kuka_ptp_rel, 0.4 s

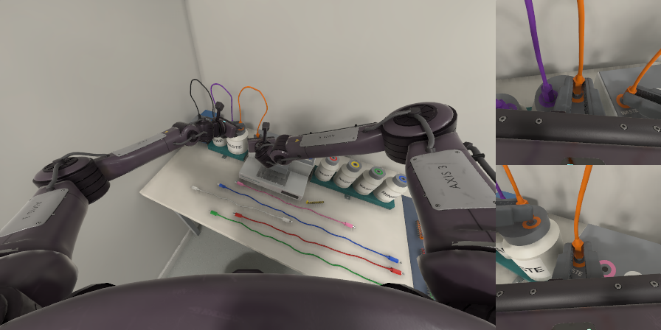R joints 92 19 -127 86 -10 -50 132, 693 -46 157, 90 10 -42, 11 -99 0, 14. L joints 68 32 -84 72 -12 -4 74, 741 39 191, 71 -57 -42, -63 -78 0, 14. Torso joints 822. Base. Head 0 52. Camera 130 0 674, 61 0 -79, 0 -100 0

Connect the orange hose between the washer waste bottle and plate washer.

R: PTP_REL {A1 -0.63, A2 -0.10, A3 0.63, A4 -0.81, A5 -0.67, A6 0.80, A7 0.14}
R: GRIP(8.2)
L: PTP_REL {A1 -0.01, A2 -0.67, A3 -0.07, A4 -1.28, A5 -0.53, A6 0.57, A7 -0.01}
L: GRIP(7.8)
